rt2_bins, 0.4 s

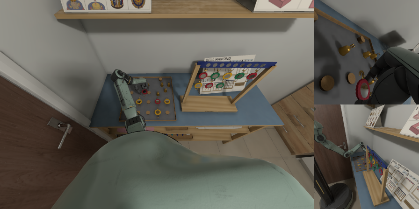R 669 -110 871, -30 -23 -93, 40 -91 10, 27, tips 19 23 148, 20 86 150, 8 52 79, -14 50 70. Base. Camera 97 -23 1549, 51 -18 -84, -33 -94 0

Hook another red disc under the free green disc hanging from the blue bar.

0 77 99 144 117 101 128 229 128 128 128 128 128 128 128 129 127 128 129 126 128 128 128
